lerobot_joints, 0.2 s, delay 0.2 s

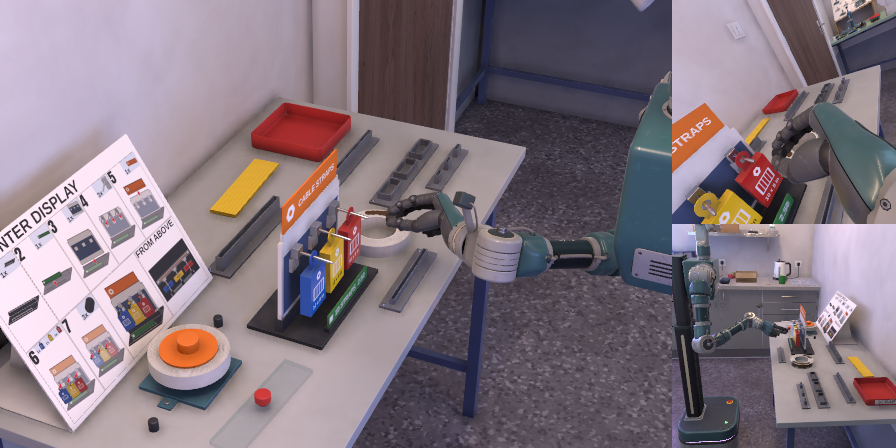R joints -1 23 -38 120 -60 -81 145, 500 -158 925, 94 6 -33, 12 -98 16, 7, tips 15 35 124, 24 55 125, 6 59 125, -10 43 56, -22 42 51. Torso joints 722. Base. Camera -11 1247 1893, 34 -76 -55, -91 -41 0
{"j1.pos": -0.8, "j2.pos": 23.3, "j3.pos": -38.2, "j4.pos": 119.6, "j5.pos": -59.6, "j6.pos": -81.1, "j7.pos": 145.0, "grip.pos": 7, "thumb_x.pos": 15.3, "thumb_y.pos": 35.2, "thumb_z.pos": 124.2, "index_x.pos": 24.1, "index_y.pos": 54.7, "index_z.pos": 125.5, "middle_x.pos": 6.1, "middle_y.pos": 59.1, "middle_z.pos": 125.0, "ring_x.pos": -9.9, "ring_y.pos": 42.8, "ring_z.pos": 55.7, "little_x.pos": -21.7, "little_y.pos": 41.7, "little_z.pos": 51.1, "t1.pos": 721.6, "forward.pos": 0.0, "left.pos": 0.0, "turn_left.pos": 0.0}

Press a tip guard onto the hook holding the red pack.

{"j1.pos": 1.0, "j2.pos": 14.4, "j3.pos": -39.6, "j4.pos": 113.0, "j5.pos": -68.5, "j6.pos": -85.7, "j7.pos": 157.2, "grip.pos": 0, "thumb_x.pos": 16.9, "thumb_y.pos": 48.5, "thumb_z.pos": 119.1, "index_x.pos": 22.7, "index_y.pos": 47.8, "index_z.pos": 122.5, "middle_x.pos": 5.9, "middle_y.pos": 52.2, "middle_z.pos": 122.1, "ring_x.pos": -10.1, "ring_y.pos": 43.1, "ring_z.pos": 55.5, "little_x.pos": -21.3, "little_y.pos": 41.7, "little_z.pos": 51.1, "t1.pos": 722.0, "forward.pos": 0.1, "left.pos": -0.2, "turn_left.pos": 0.0}
